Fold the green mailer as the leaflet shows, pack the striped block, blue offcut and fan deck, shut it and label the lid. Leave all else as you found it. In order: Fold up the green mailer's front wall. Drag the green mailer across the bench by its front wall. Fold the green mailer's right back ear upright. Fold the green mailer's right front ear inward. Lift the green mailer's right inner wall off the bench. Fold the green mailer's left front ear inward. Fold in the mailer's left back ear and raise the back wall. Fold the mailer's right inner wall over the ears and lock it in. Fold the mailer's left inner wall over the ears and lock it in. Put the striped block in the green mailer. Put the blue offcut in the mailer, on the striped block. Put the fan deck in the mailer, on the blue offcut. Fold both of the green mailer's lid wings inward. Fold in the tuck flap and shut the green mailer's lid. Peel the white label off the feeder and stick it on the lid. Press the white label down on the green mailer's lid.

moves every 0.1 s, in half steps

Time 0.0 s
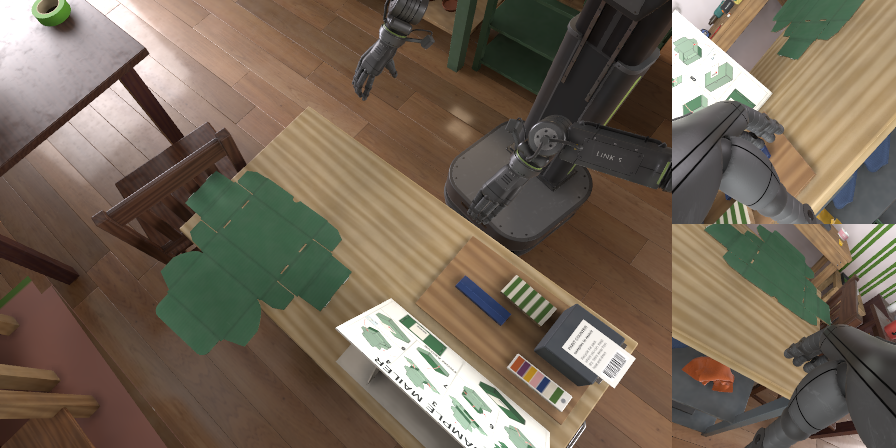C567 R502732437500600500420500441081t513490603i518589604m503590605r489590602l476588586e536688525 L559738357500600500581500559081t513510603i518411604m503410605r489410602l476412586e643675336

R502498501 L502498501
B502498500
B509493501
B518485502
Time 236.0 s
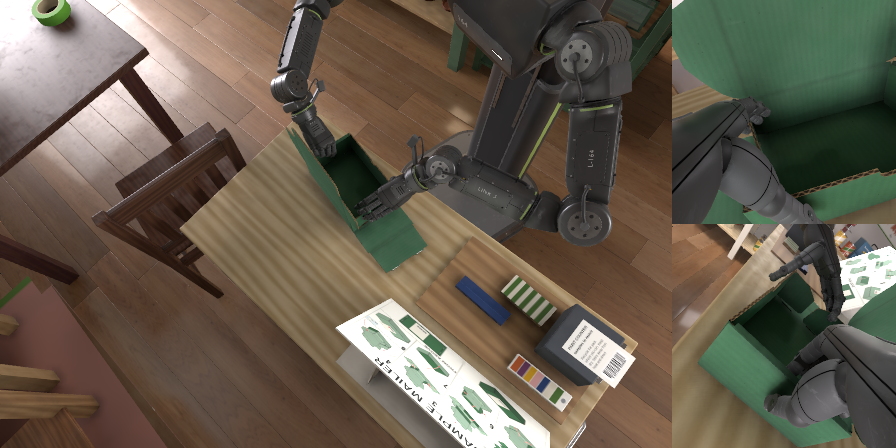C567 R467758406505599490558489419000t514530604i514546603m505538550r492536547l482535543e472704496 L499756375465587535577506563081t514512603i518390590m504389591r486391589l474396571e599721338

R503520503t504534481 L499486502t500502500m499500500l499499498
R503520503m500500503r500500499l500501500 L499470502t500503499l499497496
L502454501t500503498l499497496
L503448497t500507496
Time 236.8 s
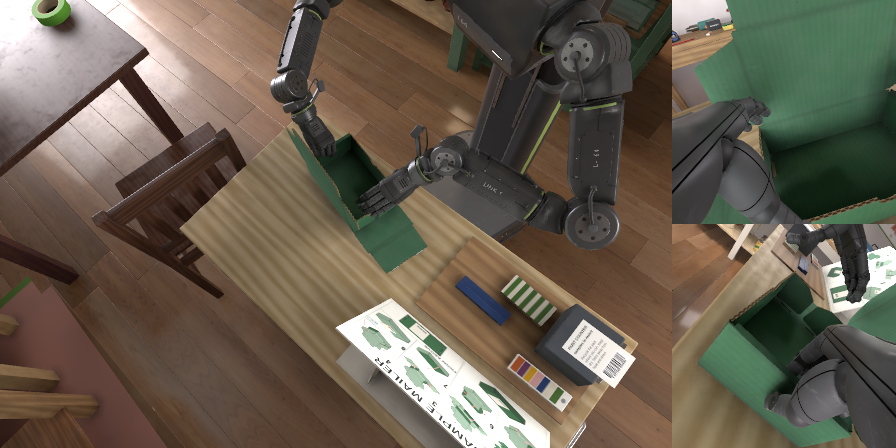C567 R467758406506599490558489419000t514530604i514546603m505538550r492536547l482535543e472704496 L500744372464587535578506563081t513530591i518390590m503389591r489389588l474394569e599717334

hold
Ll500500501
L500500500
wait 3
L498502499
hold
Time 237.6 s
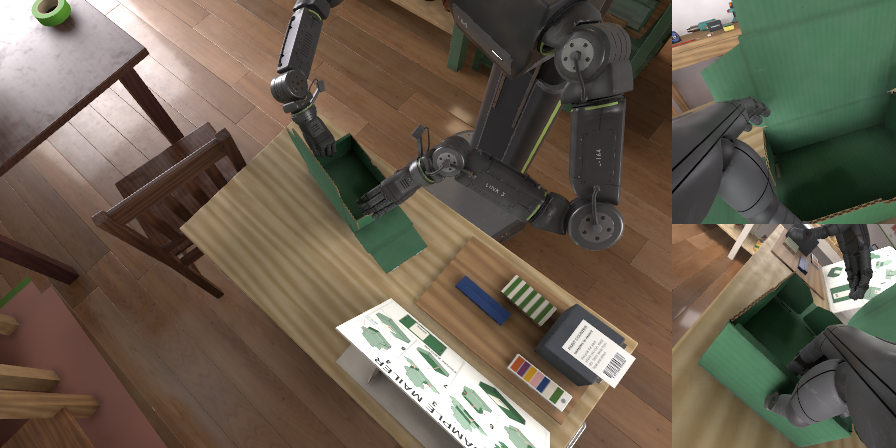C567 R467758406506599490558489419000t514530604i514546603m505538550r492536547l482535543e472704496 L501743372464587535578506563081t513531589i518390590m503389591r489389588l474395569e600715333

hold
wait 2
Lt500499502i499503503m500507503r500501501
Lt501493507i497509508m500533506r500517507l501506507
Lt501487511i496516512m501562492r500557503l503533519
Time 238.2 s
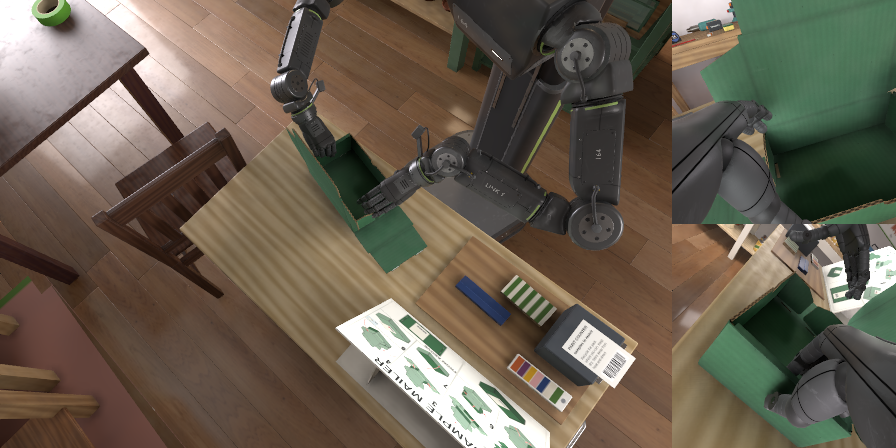C567 R467758406506599490558489419000t514530604i514546603m505538550r492536547l482535543e472704496 L500743372464587535578506563081t513527594i516395595m503411597r489401593l474399574e600715333

Lt501484511i496518511m502562472r502569480l507563507
Lt502486507m501538467r503553460l507563477
Lt499491504m501514478l505538463
Lm501504493l502511475
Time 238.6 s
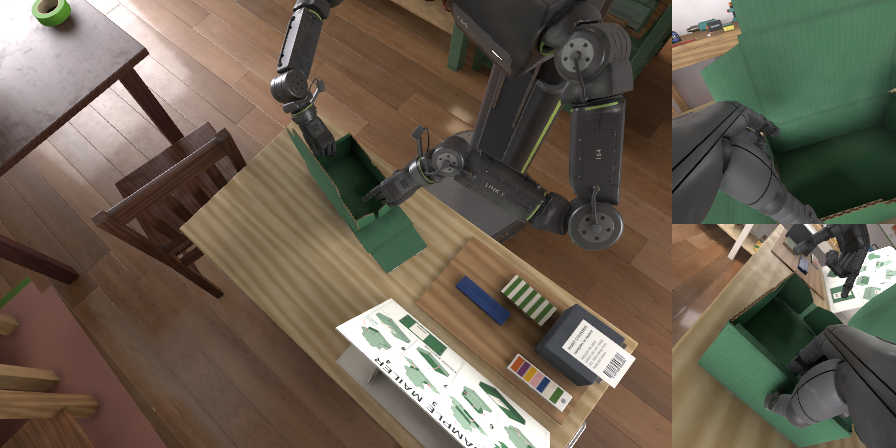C567 R467758406506599490558489419000t514530604i514546603m505538550r492536547l482535543e472704496 L500743372464587535578506563063t514512603i513410604m505462565r491465560l482467561e600715333

Lm500501497l501500490
L501498496497504497500t499497501i500503501m500500499r500500498l500499496
L506494479484528490500t500493501i500508501
L511490457470556480500t500490498i500511497l500500499
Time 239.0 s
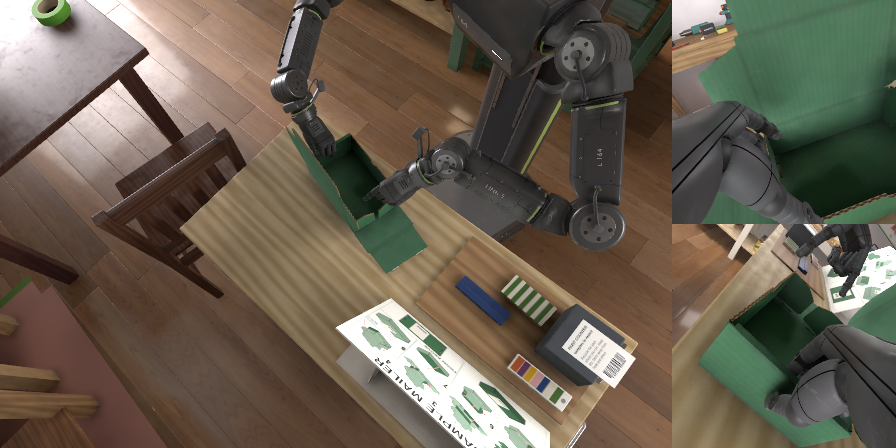C567 R467758406506599490558489419000t514530604i514546603m505538550r492536547l482535543e472704496 L501743370470589534583507556052t513505604i513417605m505463563r492466555l482467550e600714332

L516488442458574478500t500488491i500512491
L517486436455580482500t500489488i500512487
L519488437456580488500t500490489i500510490
L521490437460580494500t501489493i501510495
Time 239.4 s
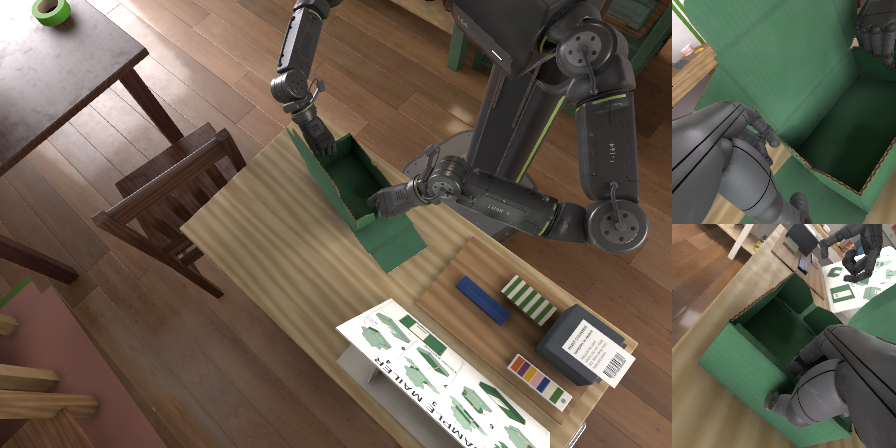C567 R467758406506599490558489419000t514530604i514546603m505538550r492536547l482535543e472704496 L505741359492598517599506511030t513490592i513433592m505463563r492466555l482467550e601700325

L523494438465578499500t500495499i500499500
L523496438473576501500t500491498i501509498m500500498r500500499l501500498
L523498438481574503500t500496500i500504500m500500499r500501500l501500500
L521502437486574505500m500500501r500500501
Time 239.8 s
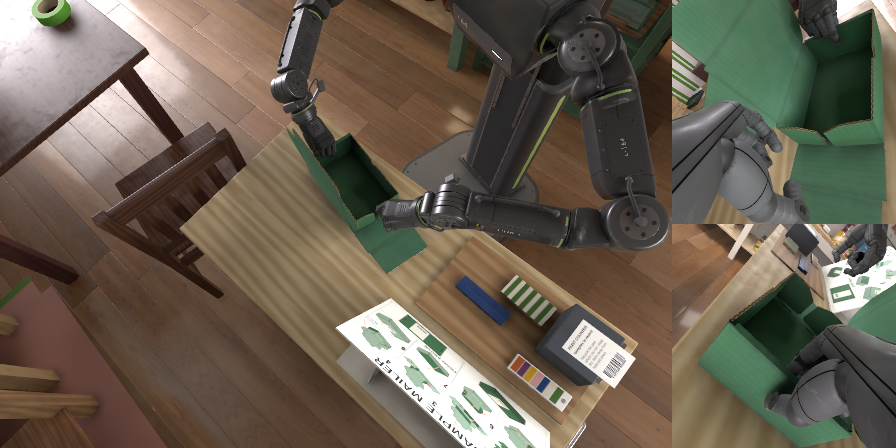C567 R467758406506599490558489419000t514530604i514546603m505538550r492536547l482535543e472704496 L509741348496600504594505466018t513482591i514440591m505463561r492467555l482467550e604692322

L516526440495576505500t501500500m500500501r500500501l500500501
L509552444498578506500t500501499i500503499
L504580455504570507500t501493497i502510496m500500498r500500498l500500498
L501592467506558508500t500499500i500499500m501500500r500500499l500500499
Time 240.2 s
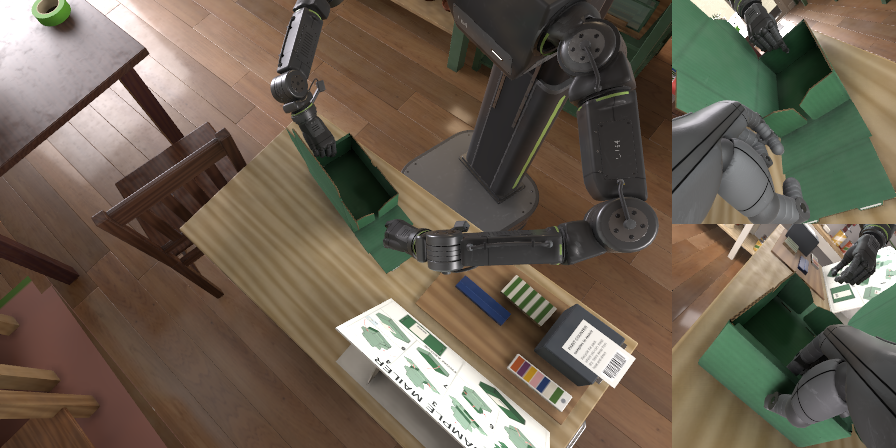C567 R467758406506599491558489419000t514530604i514546603m505538550r492536547l482535543e472704496 L511750338495600506571508430012t514479589i515445590m505463561r492466555l482467549e601695323

L504588478506536508500t500501500m500500501r500500501l500500501
L506574485505518505500t500503501m500500501r500500501l500500501e480530511
L507558489503506505500
L506546493503502503500
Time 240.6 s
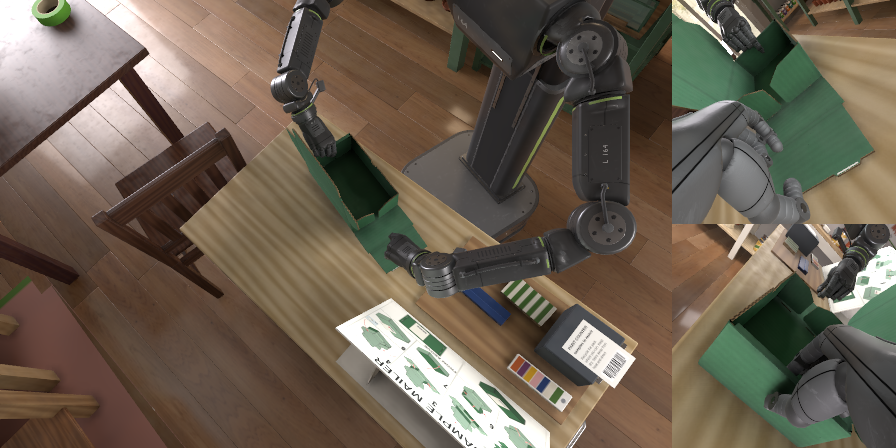C567 R467758406505599490558489419000t514530604i514546603m505538550r492536547l482535543e472704496 L511762336492599510562513422018t514482590i514439592m505463562r492466556l482467550e596701325

L503530495501500502500
hold
L500504500
hold
hold
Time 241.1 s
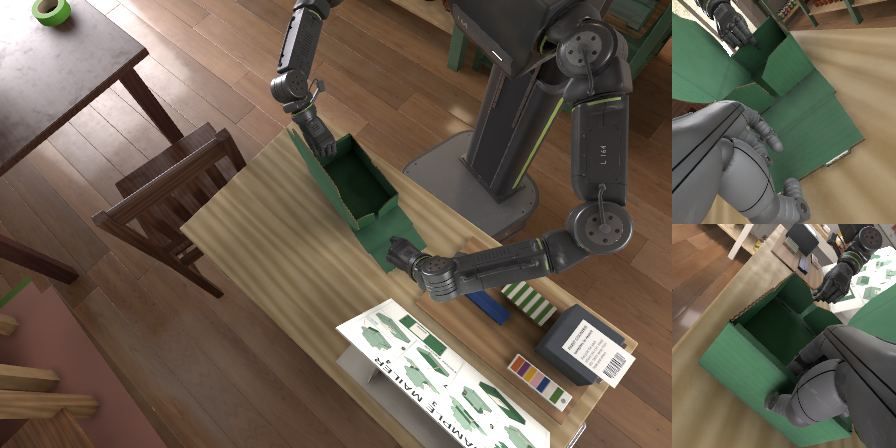C567 R467758406506599490558489419000t514530604i514546603m505538550r492536547l482535543e472704496 L512765335491599511562514423018t514482590i514439592m505463562r492466556l482467550e596703326

L500506500507500506500
L502514501513500512500
L502518501517500513500
L501514502517500513500
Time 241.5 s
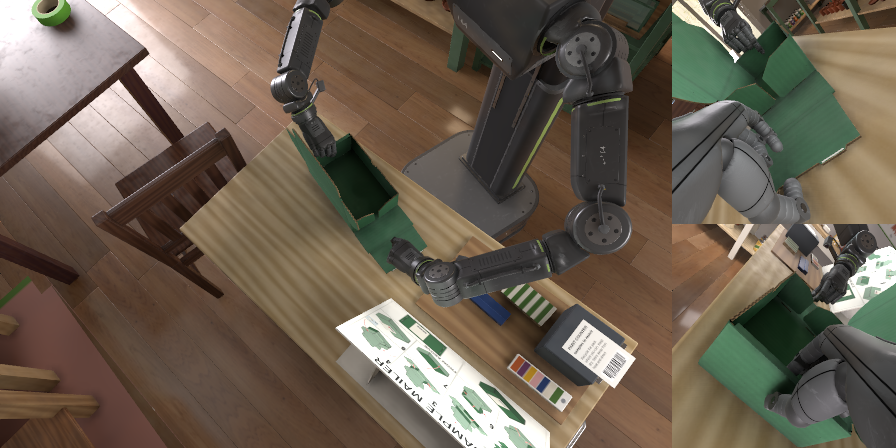C567 R467758406506599490558489419000t514530604i514546603m505538550r492536547l482535543e472704496 L512767335486598517561521424018t514482590i514439592m505463562r492466556l482467550e597705327

L498508508514500510500
L493502512512500509500
L490502516509500506500
L490502516507500506500
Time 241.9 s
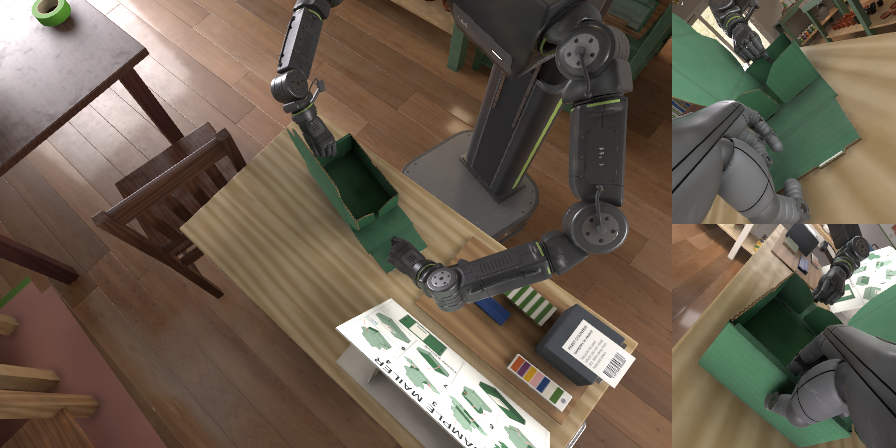C567 R467758406506599490558489419000t514530604i514546603m505538550r492536547l482535543e472704496 L511767337481595524559530425018t514482590i514439592m505463562r492466556l482467550e596708328

L493504512
L495504511
L495500511504500501500
L495494511
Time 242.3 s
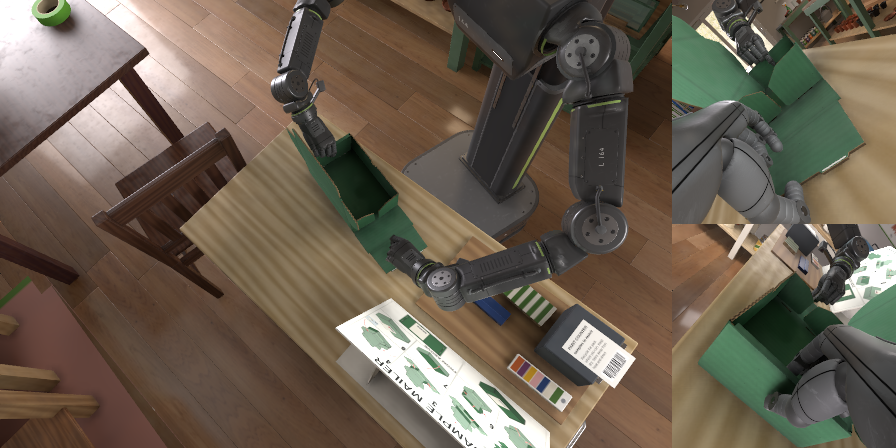C567 R467758406506599491558489419000t514530604i514546603m505538550r492536547l482535543e472704496 L511767337480595525559532426020t514484591i514439592m505463562r492466556l482467550e597708328

L493484511505500503500
L493476512505500505500t501496498
L491466516507500506500
L488462522t500494497
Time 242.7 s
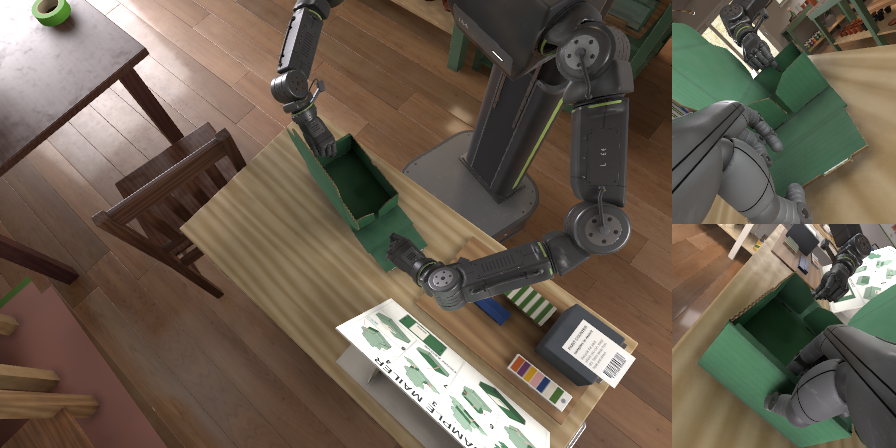C567 R467758406505599491558489419000t514530604i514546603m505538550r492536547l482535543e472704496 L510764338478594527559535427022t514486592i514439592m505463562r492466556l482467550e598707328

L482458530505502503500
L475460539505502503500t501493498
L471468548504500501500t501493498
L467480553t501492498e484496498
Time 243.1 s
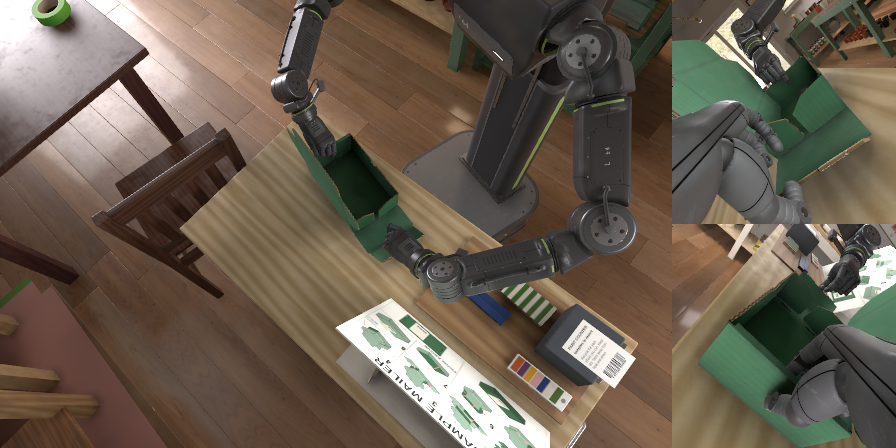C567 R467758406505599491558489419000t514530604i514546603m505538550r492536547l482535543e472704496 L508756342476593529558538428019t513483589i514439592m505463562r492466556l482467550e598706327

L474494543501500498500
L485504527t501497501
L493508511t501501502
Lt500504504
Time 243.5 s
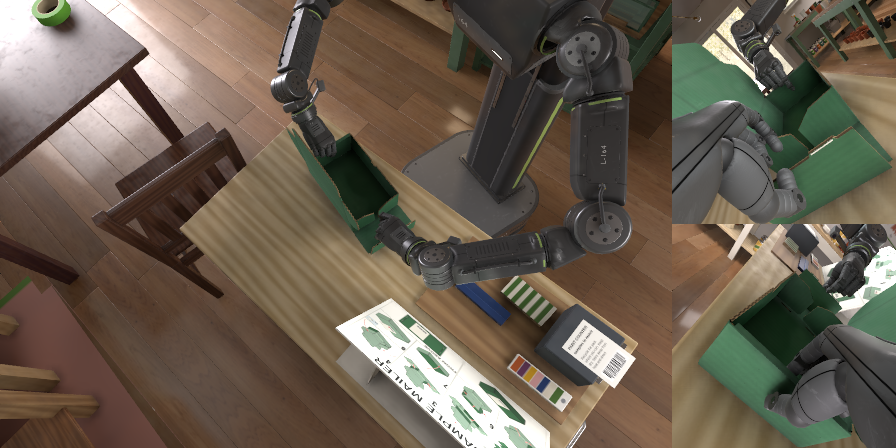C567 R467758406506599491558489419000t514530604i514546603m505538550r492536547l482535543e472704496 L505754347477593529558537428010t514474585i514439592m505463562r492466556l482467550e596705327

Lt500507505
L500506500t500509506
L507508488t500510507
L515512475t500511506
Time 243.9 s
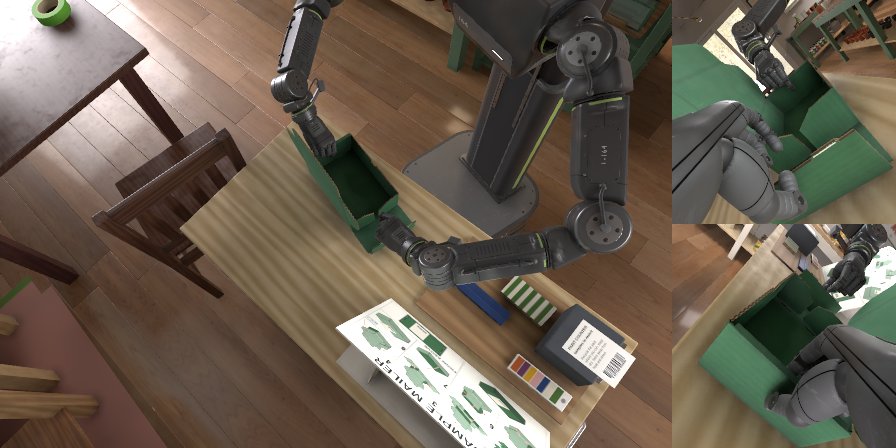C567 R467758406506599490558489419000t514530604i514546603m505538550r492536547l482535543e472704496 L505754347477593529558537428012t514476587i514439592m505463562r492466556l482467550e597705327

L521520466499502498500t500511506
L524530465497502497500t500510506
L524538463493502494500
L524544463490500491500
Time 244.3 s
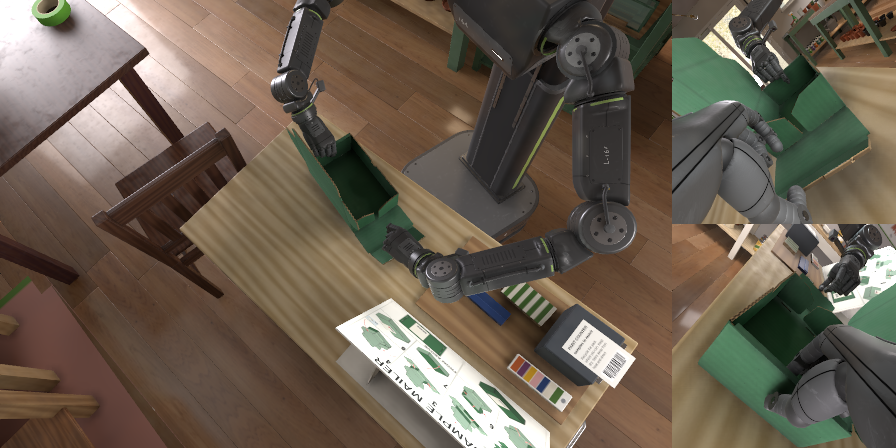C567 R467758406506599491558489419000t514530604i514546603m505538550r492536547l482535543e472704496 L509758340478594528558535427024t514488593i514439592m505463562r492466556l482467550e598705327

L517546476490500491500t500498500
L506544491491500494500t500495497
L490534514t500494497
L483516526
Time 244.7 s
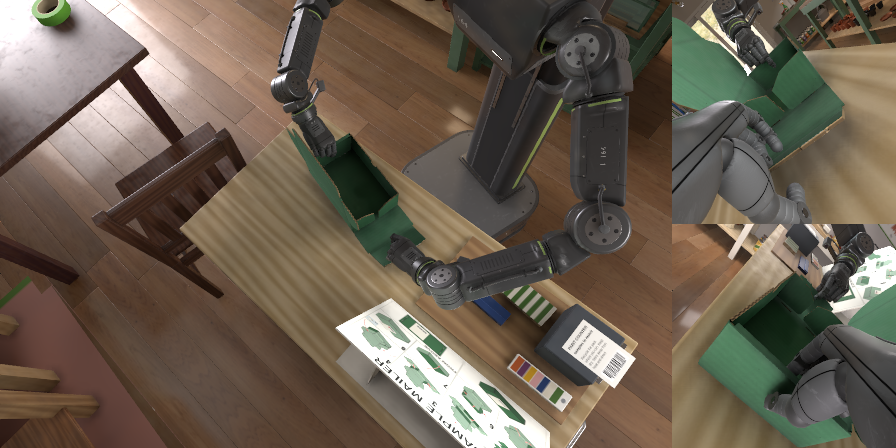C567 R467758406505599491558489419000t514530604i514546603m505538550r492536547l482535543e472704496 L511764337482595524559530425021t514485592i514439592m505463562r492466556l482467550e597707328

L479490532500500500500t500498499
L482468528501500502500
L483458526503500503500
L483460526505500503500
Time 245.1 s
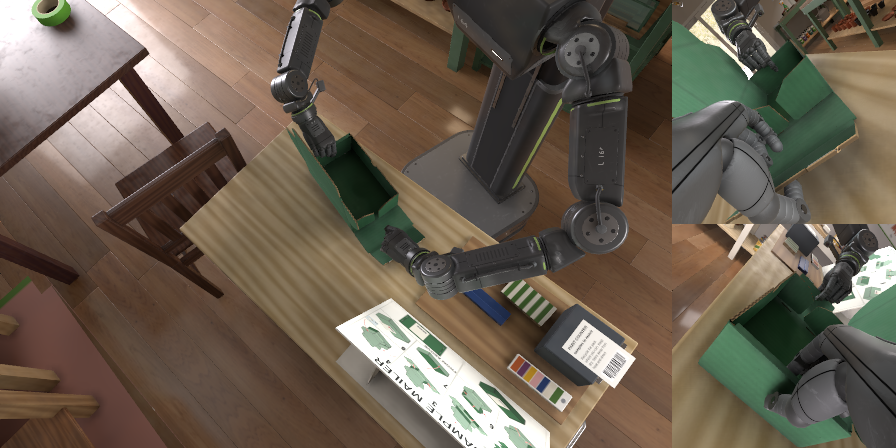C567 R467758406506599490558489419000t514530604i514546603m505538550r492536547l482535543e472704496 L508762342481595524559530425019t514482591i514439592m505463562r492466556l482467550e596706328

L482470530e493490494
L482476530500500500500
L486486523
L493492512t500498499
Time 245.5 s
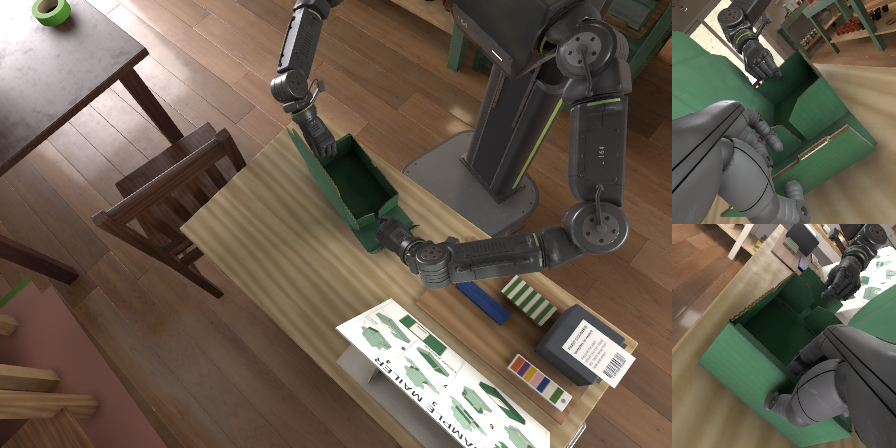C567 R467758406506599490558489419000t514530604i514546603m505538550r492536547l482535543e472704496 L505757347481595524559531425019t514483591i514439592m505463562r492466556l482467550e595705327

hold
hold
hold
hold
L494502507495500497500t500500501i500505500
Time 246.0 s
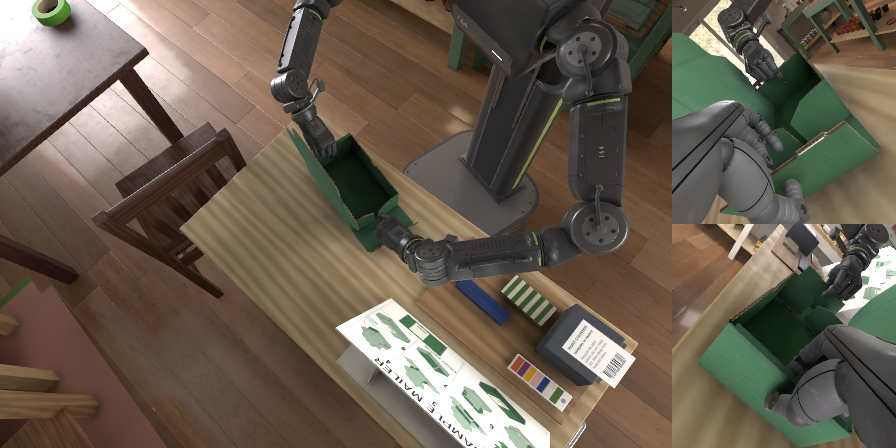C567 R467758406506599490558489419000t514530604i514546603m505538550r492536547l482535543e472704496 L504757348481595524559531425018t514482590i514439592m505463562r492466556l482467550e595705327

L491504512490500491500
L487508517480500482500i501505500
L490510516471500476500i501505500
L492512514467500475500i501505500
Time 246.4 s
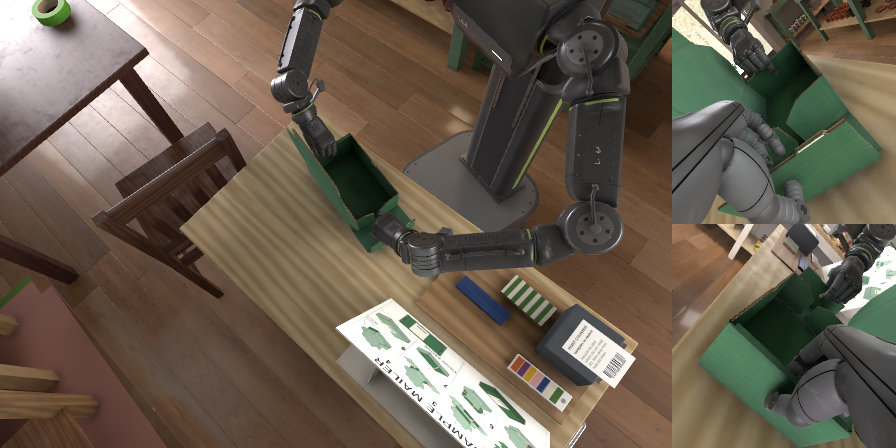C567 R467758406506599491558489419000t514530604i514546603m505538550r492536547l482535543e472704496 L503758349489598515561519423016t514483591i515445592m505463562r492466556l482467550e591703326

L495510509467500475500i500505500
L499506502474500481500i500505500
L503504497481500487500i500505500
L508502492490500491500t500500499i500505500
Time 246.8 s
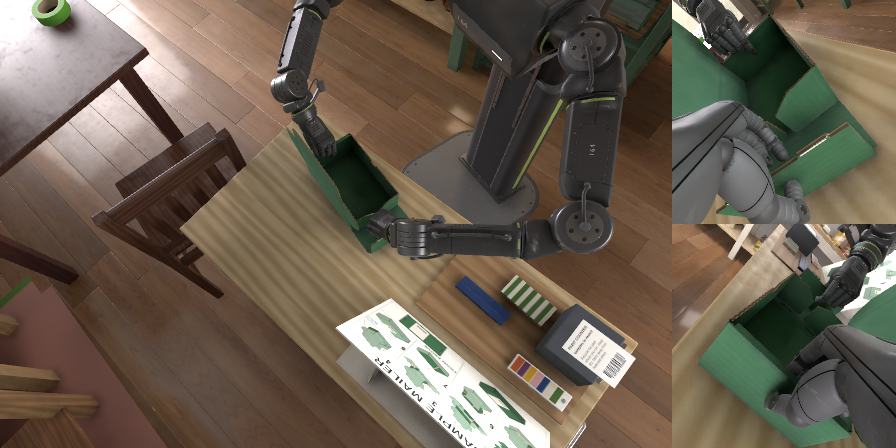C567 R467758406506599490558489419000t514530604i514546603m505538550r492536547l482535543e472704496 L503759349501600499562498421013t513483591i515451592m505463562r492466556l482467550e587700325

L509502490493500494500i500505500
L508498492i501505500
L503494495t501494499i501504497m500500499r500500499l500500499
L499480502495500497500t501486497i502509493m500500498r500500498l500500498
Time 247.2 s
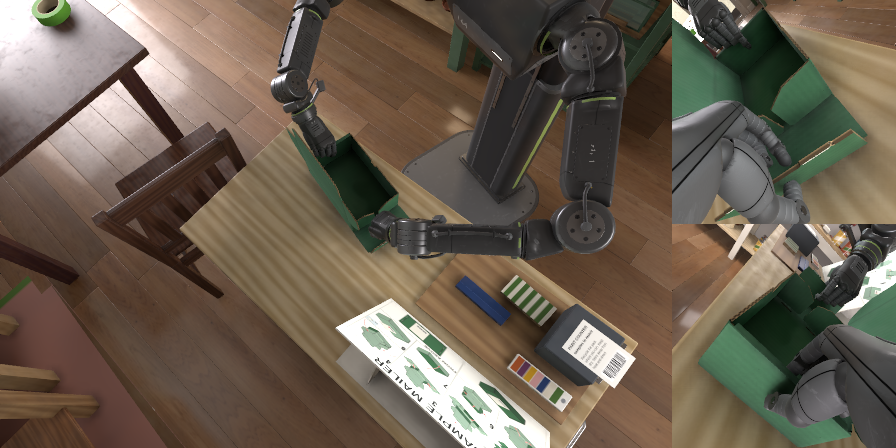C567 R467758406506599490558489419000t514530604i514546603m505538550r492536547l482535543e472704496 L505759348503600496562495422009t513482590i516457591m505464562r492466555l482467550e587699325

L494466509489500493500t502480493i503513489m500500497r500500497l501500498
L486450523485500488500t503482492i503511491m500500497l501500498
L476442535479500484500t503482491i503513491m500500497r500500498l501499498
L468442549476500481500t503480489m500500497r500500498e429470504
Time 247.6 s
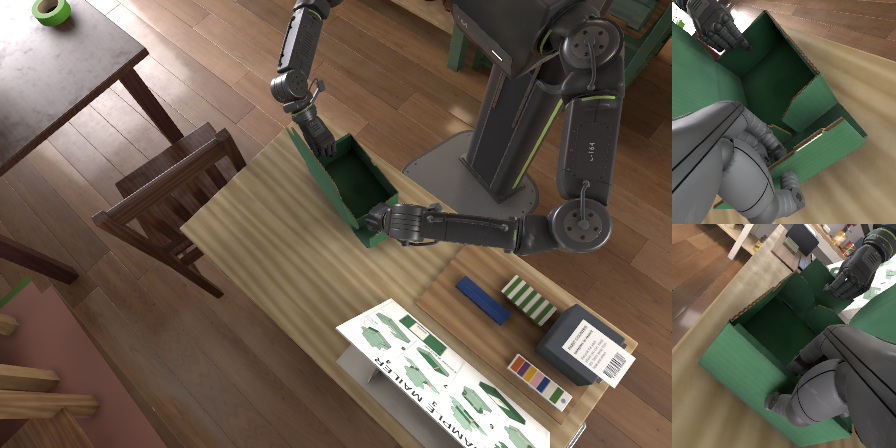C567 R467758406506599490558489419000t514530604i514546603m505538550r492536547l482535543e472704496 L503752350509599488561485422000t514474590i517462587m506463558r492466553l483467547e583696324

Re499500496 L461448562474500481500l500500498e411462509
L454462571475498479500t503479487i503513489m500500497r500500498l500500498e400456517
L454476572476498481500e396450524
L465488555i503514488m500500498r500500498l500500498e422456521
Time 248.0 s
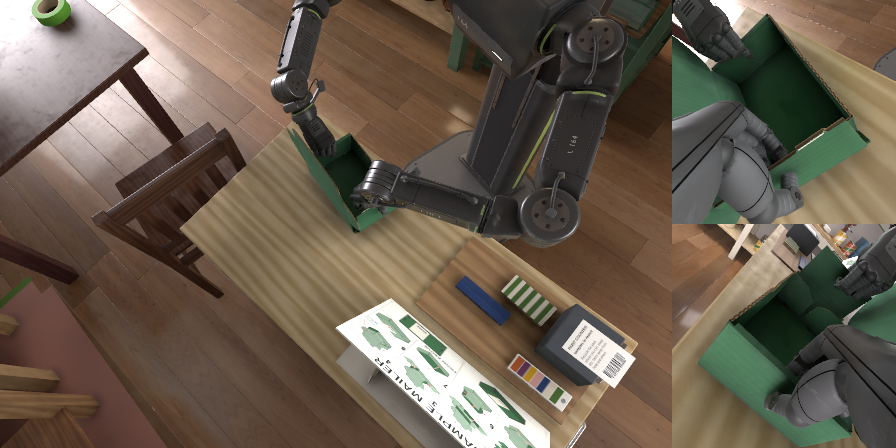C567 R467758406505599491558489419000t514530604i514546603m505538550r492536547l482535543e472703496 L497745360521594474558467426000t514474591i517463589m506463555r492465553l482466545e568689327

L479496532491500494500e455470513
Lm500499498r500500498l500499498e482486506
L497500503
hold
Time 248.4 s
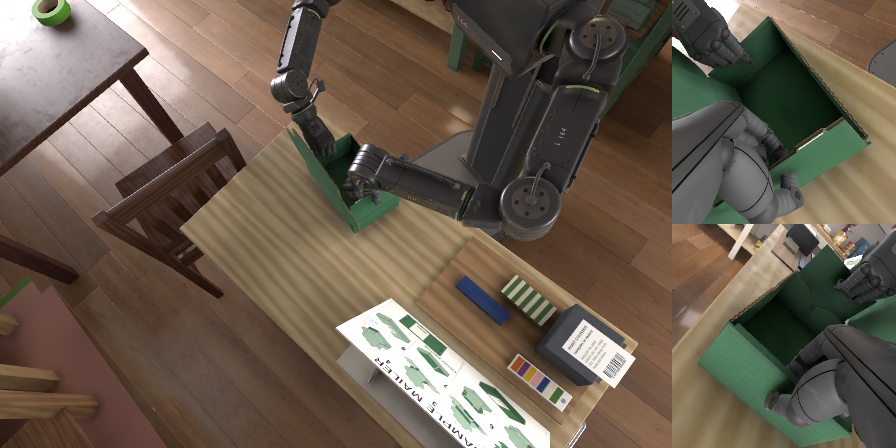C567 R467758406505599491558489419000t514530604i514546603m505539550r492536547l482535543e472703496 L495744364524592470557462427000t514474591i517463589m506462553r492464553l482466543e562685328

hold
L509500488510498509500t502489494i502508494r500500499
L519500474520496518500t500500499i500501500m500501500r500501500
L533504455533498525500t500501500i500499500m500501500r500501500
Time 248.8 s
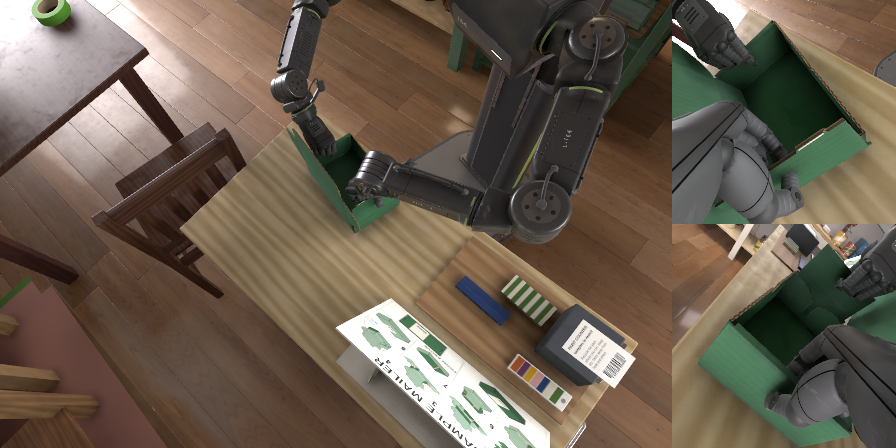C567 R467758406506599490558489419000t514530604i514546603m505539550r492536547l482535543e472703496 L496744362519595477559470425000t514475592i517463589m506462553r492464553l482465543e566686327

L540510444539498531500t500502499i500498500m500500501r500501500
L536510443545500535500t500502499i500497501m500499500r500499500
L529504452544498537500t500502499r500499500
L519474461535494530500t500506500i498488502m500501503r500501501l500500502
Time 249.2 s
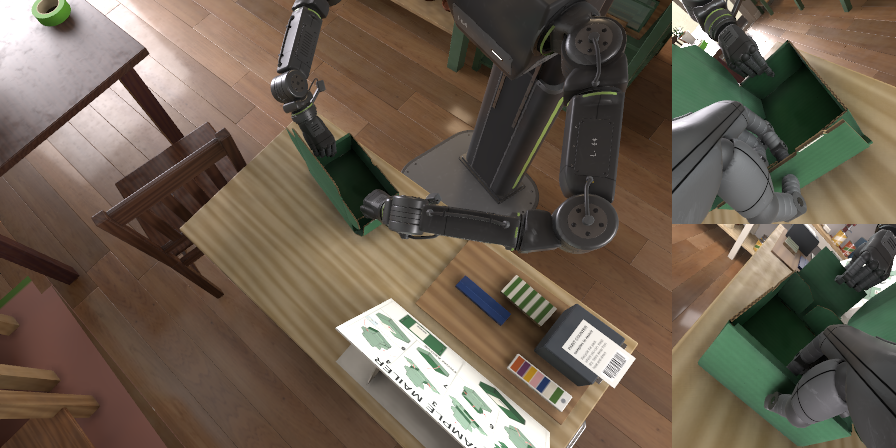C567 R467758406505599491558489419000t514530604i514546603m505538550r492536547l482535543e472703496 L501745354499600502562502422005t513478591i517460590m506462554r492463553l482465543e584690322

L514450471529492524500t500511499i497481501m500501505r500501501l500501503
L516450471525494521500t500510500i497482501m500500505l501502503
L526472464529496524500t500505499m500500505r500501501l500501504
L539496448534498528500t500499500m500501504
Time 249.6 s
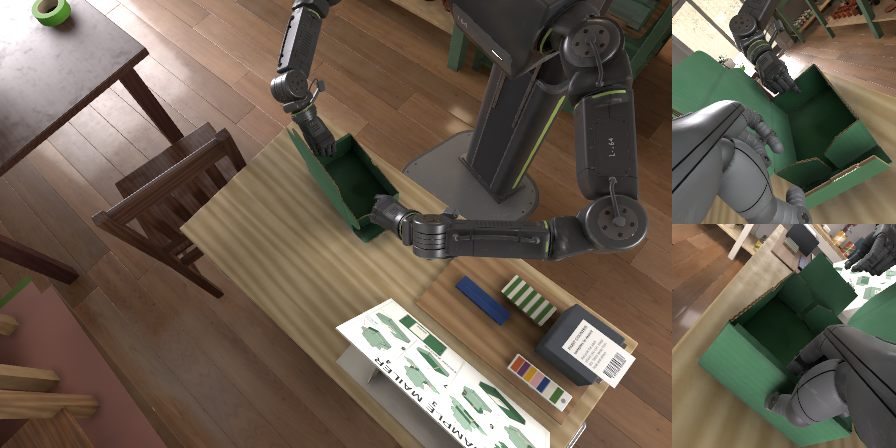C567 R467758406506599490558489419000t514530604i514546603m505538550r492536547l482535543e472703496 L504738349485597518563523426024t513488591i514440591m506463560r492465554l482467547e595691321

L551516433541500534500t500496500e566522509
L562540415547500540500t501496500r500501501l500500501
L566558410550500544500t501496500l500500501
L550550430537498533500t500497500e519558524
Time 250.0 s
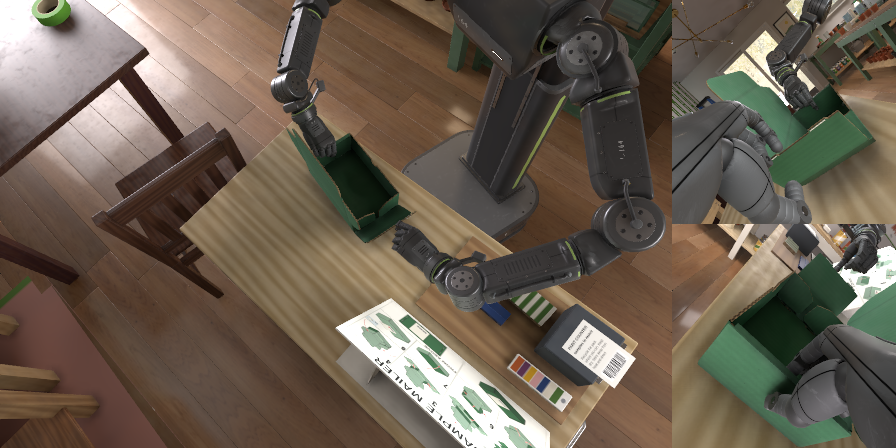C567 R467758406505599491558489419000t514530604i514546603m505538550r492536547l482535543e472703496 L514744336464583543554555437019t514483591i514440591m506464562r492466555l482467549e605696324

L528530464520498520500l501500501
hold
hold
hold
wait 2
